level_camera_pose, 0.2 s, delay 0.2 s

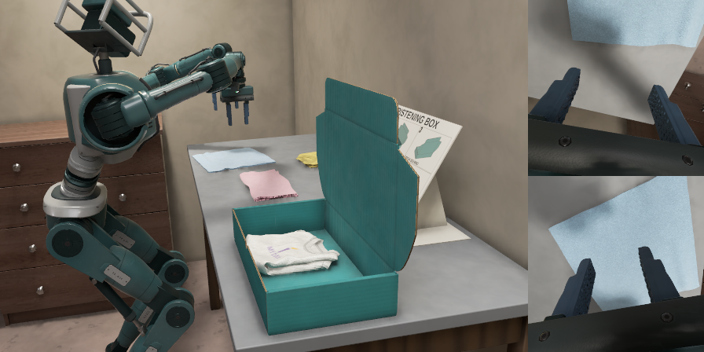R -106 337 1777, 0 100 0, -97 0 -24, 47. L -161 315 1987, 0 100 1, -97 1 -24, 72. Base. Camera 497, -1 29 96, 100 4 0
R474584694500600500403500476047 L460579747500600501403501476072 B500500500

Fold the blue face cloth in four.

R473595692500600500405500470047 L456591741500600500405500470046
